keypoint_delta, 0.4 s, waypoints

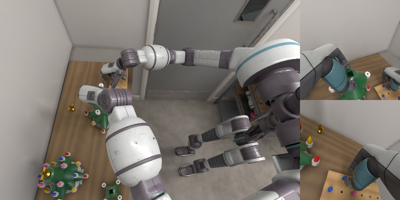R -155 910 597, 0 100 0, -97 0 22, 8, tips 22 38 153, 23 78 155, 9 54 93. L -169 689 375, 3 89 45, 100 -1 -5, 22, tips 21 -29 153, 22 -87 155, 9 -55 79. Base. Camera 995, 9 88 46, 99 -10 0

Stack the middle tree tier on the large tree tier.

R500500500496500501505500499t500500500i500500500m500501499 L501508499484501501514501500t503477494i503522494m500500500
